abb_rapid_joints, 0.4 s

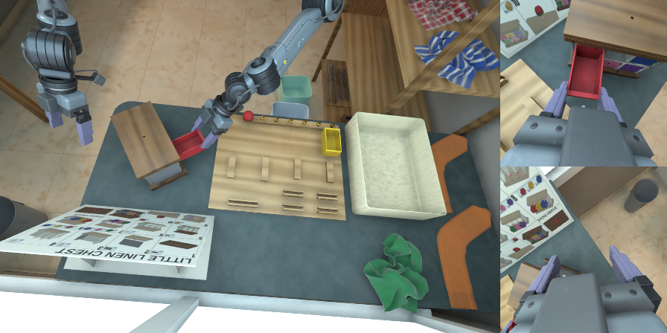R joints -21 26 -5 125 18 -84 40, 385 -375 219, 36 -31 -88, -65 -76 0, 94. L joints 20 24 -57 91 -37 -29 30, 398 -46 113, 21 -61 -77, -94 -33 0, 57. Torso joints 579. Base. Camera 792 -10 796, -36 14 -92, 20 98 7
T_ROB_R: MoveAbsJ [-20.7,26.0,-5.2,124.8,18.1,-83.9,40.4], vmax, fine, tool0;
T_ROB_R: g_MoveTo 94.0;
T_ROB_L: MoveAbsJ [19.8,23.8,-57.2,90.9,-37.4,-29.4,29.9], vmax, fine, tool0;
T_ROB_L: g_MoveTo 56.7;
Set_torso [579.4];
Set_base [0.0,0.0,0.0];

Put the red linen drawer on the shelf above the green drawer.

T_ROB_L: MoveAbsJ [21.5,20.0,-58.2,87.3,-36.9,-30.3,28.8], vmax, fine, tool0;
T_ROB_L: g_MoveTo 54.7;
Set_base [0.0,0.2,0.0];
